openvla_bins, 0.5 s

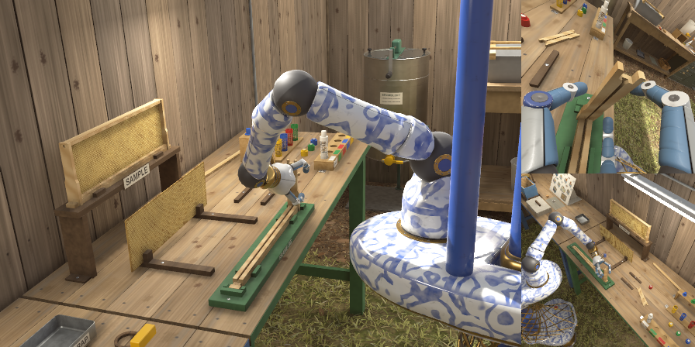R 105 24 1698, 50 9 86, 85 15 -51, 68, tips 0 -42 144, 36 21 144, -37 21 144. Base. Camera 726, -6 -94 -35

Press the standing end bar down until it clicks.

128 131 127 86 158 179 123 128 129 128 128 128 128 128 128 128 128 128 128
